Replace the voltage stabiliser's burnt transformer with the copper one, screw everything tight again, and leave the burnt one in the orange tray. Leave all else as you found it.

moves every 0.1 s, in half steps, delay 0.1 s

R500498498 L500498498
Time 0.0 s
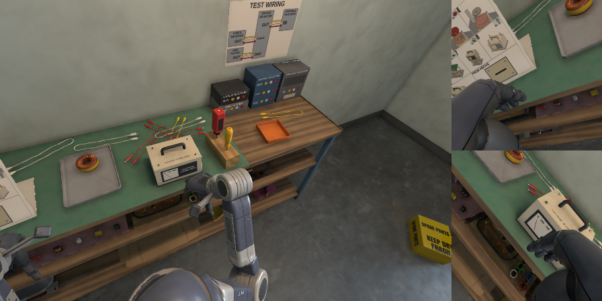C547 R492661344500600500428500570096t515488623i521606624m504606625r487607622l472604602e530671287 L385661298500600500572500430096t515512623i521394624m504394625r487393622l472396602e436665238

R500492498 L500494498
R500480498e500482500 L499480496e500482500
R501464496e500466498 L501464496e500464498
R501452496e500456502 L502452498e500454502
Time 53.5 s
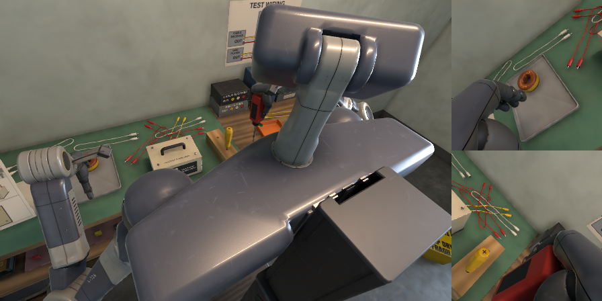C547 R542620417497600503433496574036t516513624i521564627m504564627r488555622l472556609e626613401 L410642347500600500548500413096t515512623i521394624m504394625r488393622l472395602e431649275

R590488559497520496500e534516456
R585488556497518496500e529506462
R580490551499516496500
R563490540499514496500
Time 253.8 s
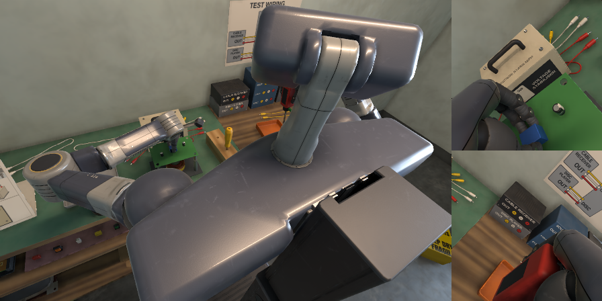C547 R571616437500600500451500587036t515513624i521564627m504564626r488555621l472556609e636616387 L461663405500600499538499408015t515472625i524442625m505443625r490457556l478458551e413609326

L502506498496498501500
L502508498
Rt504536491 L500510498
L500508498
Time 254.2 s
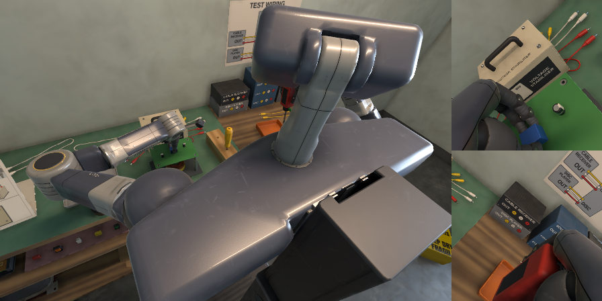C547 R571616438500600500451500587036t515513624i521564627m504564626r488555621l472556609e636616387 L462664405500600497539498408015t515472625i524442625m505443625r490457556l478458551e414610328

hold
hold
L499498496
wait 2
L500514498
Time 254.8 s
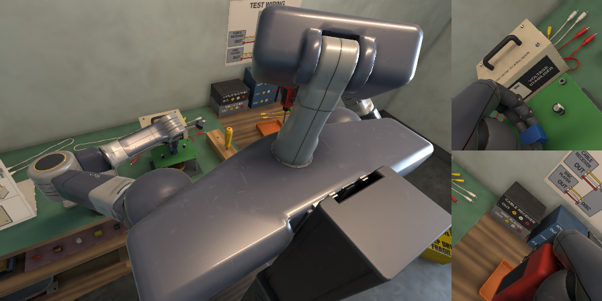C547 R571616437500600500451500587036t516513624i521564627m504564626r488555621l472556609e636616387 L462665405500600498539498408015t515472625i524442625m505443625r490457556l478458551e414610328

L500528498
L499528496
L499518496e502508500
L499510496e500500500
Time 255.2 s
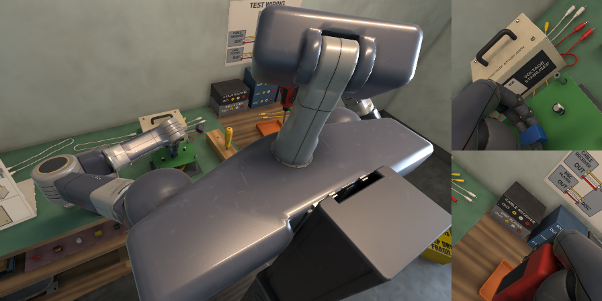C547 R571616438500600500451500587036t516513624i521564627m504564626r488555621l472556609e636616387 L462671405500600497539498408015t515472625i524442625m505443625r490457556l478458551e414613327

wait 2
L500498498t500483495i499507498m500510495
Rt502536490m501488495 Lt500494499i500502500m500503499
Lt500501500i500499500m500499500
Lt500502500i500498500m500498500
Lt500503500i500497500m500497500
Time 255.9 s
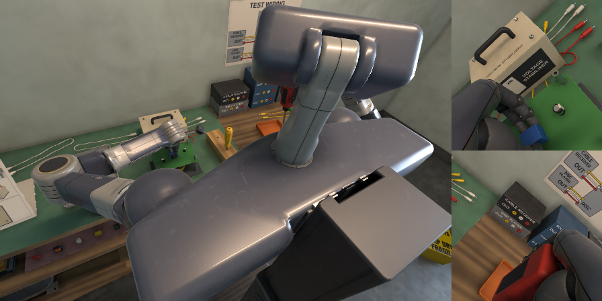C547 R571616437500600500451500587036t516513624i521564627m504564626r488555621l472556609e636616387 L462671405500600498539498408018t515474625i524441626m505441626r490457556l478458551e414613327

Lt500504500i500496500m500496500
Lt500509500i500487500m500486500r500502503l500502503
Lt500510500i500485500m500483500r500503504l500501503
Lt500506500i500488500m501487500r500502506l501502506
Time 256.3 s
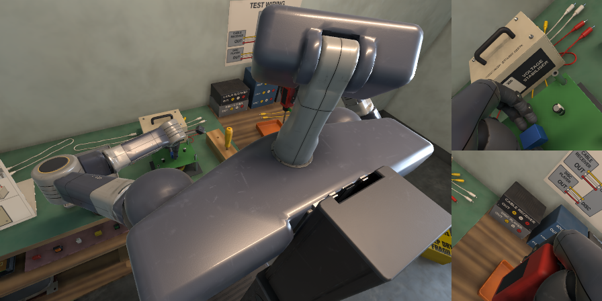C547 R571616437500600500451500587036t516513624i521564627m504564626r488555621l472556609e636616387 L462671405500600498539498408034t515480625i524431626m505432626r490458558l478459552e414613327

Ll501500504
Ll500500503
Li500499500r500500502l500500502
Lr500500502
Lr500500502
Lr500500502l501500501
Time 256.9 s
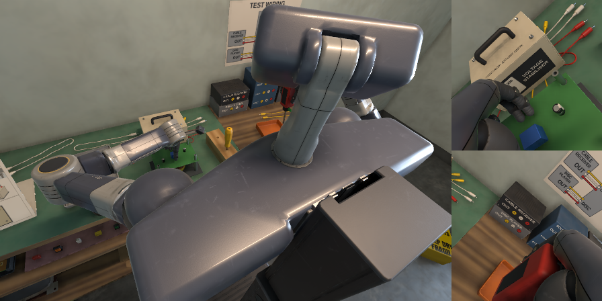C547 R571616437500600500451500587036t516513624i521564627m504564626r488555621l472556609e636616387 L462671405500600498539498408047t515484625i524422626m506422626r490460565l478460558e414613327

hold
Ll500501501
Ll500501501
hold
L500494498
L500468498
Rt501536491r500499500 L498440498
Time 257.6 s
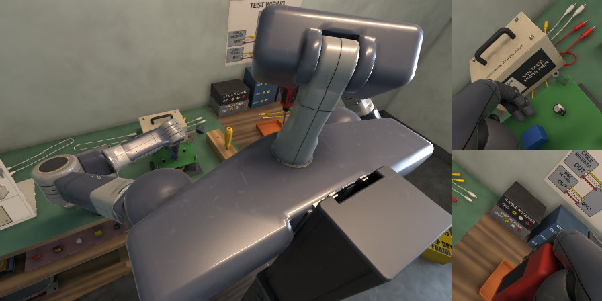C547 R571616437500600500451500587036t516513624i521564627m504564626r488555621l472556609e636616387 L461669405500600498539498408047t515484625i524422626m506422626r490460566l478461560e414612328

L496428503e497460507
L493428516502498500500e500460512
L482448544507498503500e509474523
L472474573509498504500e515490532
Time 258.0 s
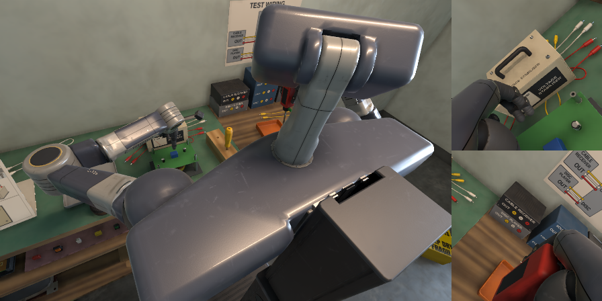C547 R571616437500600500451500587036t516513624i521564627m504564626r488555622l472556609e636615387 L460655410499600500540500408047t515484625i524422626m506422626r490460566l478461560e414605330

L467490588511498504500e517496535
L467494588513496504500
L468496582513496504500
L470498575511498504500
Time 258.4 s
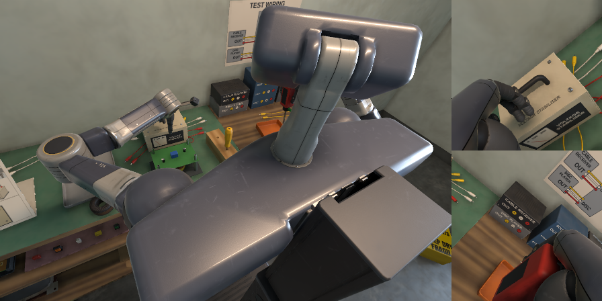C547 R571617438500600500451500587036t516513624i521564627m504564626r488555622l472556609e636616387 L452653430496600507542508410047t515484625i524422626m506422626r490460566l478461560e418605338

L477498560509498504500e520500531
L484498542509498502500
L490498520
hold
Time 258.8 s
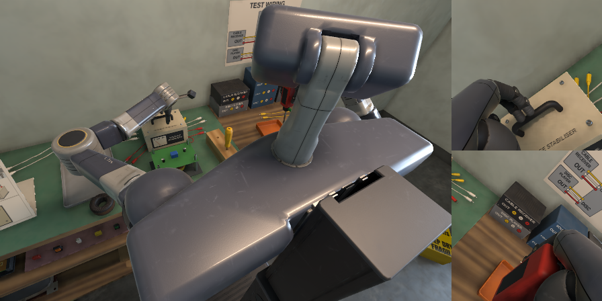C547 R571617438500600500451500587036t516513624i521564627m504564626r488555622l472556609e636616387 L449653441494599512543513410047t515484625i524422626m506422626r490460566l478461560e421605342

hold
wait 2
L500498498
Lt505498500i500496500m500499500
Lt529483498i501481499m500488502r500501505l500500501
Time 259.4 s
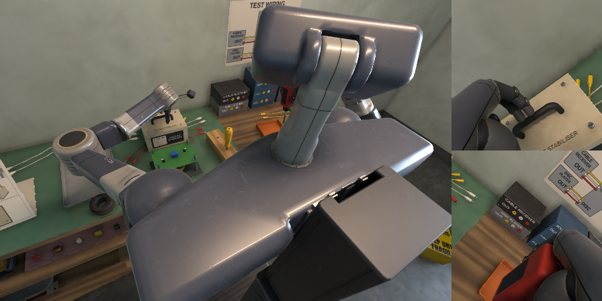C547 R571616437500600500451500587036t516513624i521564627m504564626r488555622l472556609e636616387 L449653441494599512543514411047t515484625i524422626m506422626r490460566l478461560e421605342

Lt549461485i502459491m500464500r498491535l500500514
Lt547442468i502445475m499443489r494449554l493477540
Lt519435456i501460477m498442476r492405530l483434536
Lt490447462i501479483m498463478r493412499l479421509
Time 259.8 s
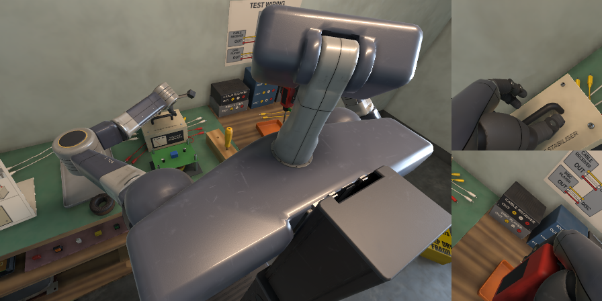C547 R571616437500600500451500587036t516513624i521564627m504564626r488555622l472556609e636616387 L449653441494599512543514411050t571438604i526372611m506374622r485432617l477452592e421605342

Lt484470479i501491491m499484487r499451482l487443486
Lt492490493i500498498m500497496r501486490
Lt498499500i499515510m500510507r502501500
Lt503503503i497541514m500534516r502519509l502508505
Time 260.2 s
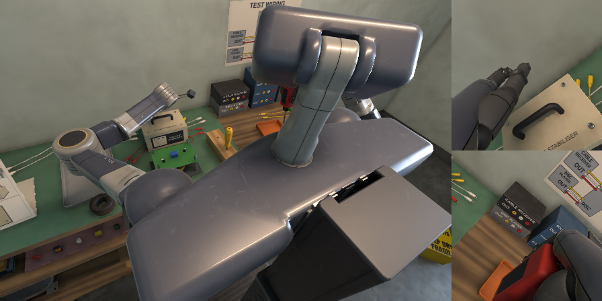C547 R571616437500600500451500587036t516513624i521564627m504564626r488555622l472556609e636616387 L449653441494599512543514411029t559398575i527358598m504348604r482362604l459381589e421605342

Lt505506504i497552505m500553510r503542509l506528511
Lt505506504i498540495m500549500r503549500l508542506
Lt503503502i499519494m500529494r502537492l506536496
Lt502502501i500507497l503521494
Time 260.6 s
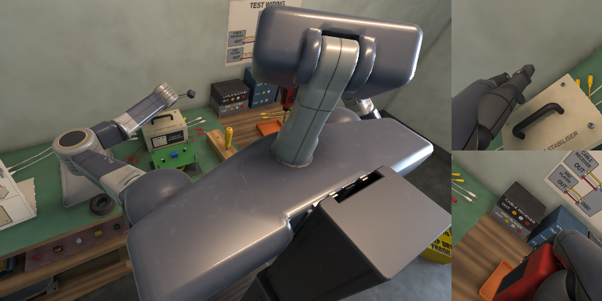C547 R571616437500600500451500587036t516513624i521564627m504564626r488555622l472556609e636616387 L449653441494599512543514411000t563403579i523415607m504407616r486411611l466417598e421605342

Lm500506496
Lm500504497l501504498
Li499513492m500517490r501514492l502513492
hold
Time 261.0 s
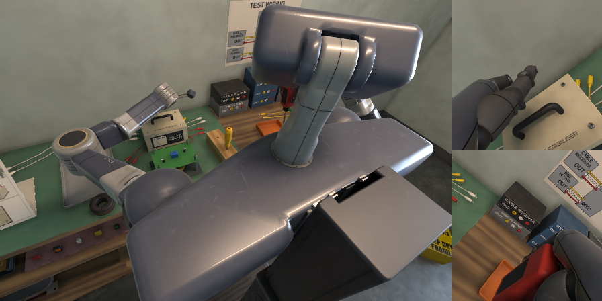C547 R571616437500600500451500587036t516513624i521564627m504564626r488555622l472556609e636616387 L449653441494599512543514411000t564404580i523419605m505415611r487421606l468430592e421605342

Li500509495m500510494l501507495
Li500503498m500503498r500503498l500502498
Lt498499500i500503498m500503498r500503498l500502498
Lt496498499i500503497m500504497r500503497
